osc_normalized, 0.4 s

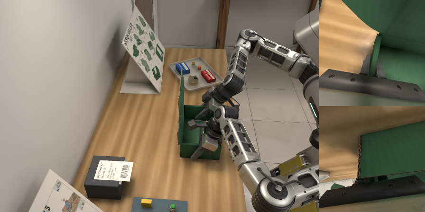R 493 -109 885, 57 -5 -82, 1 100 -6, 24. L 502 104 880, 43 5 -90, -1 -100 -6, 12. Base. Camera 523 795 1688, 11 -76 -64, -99 -12 -3

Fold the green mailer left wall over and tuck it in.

[0.001, 0.002, -0.082, -0.005, 0.001, -0.005, 0.56, 0.002, 0.000, -0.003, 0.018, 0.002, -0.007, 0.56, 0.000, 0.000, 0.000]
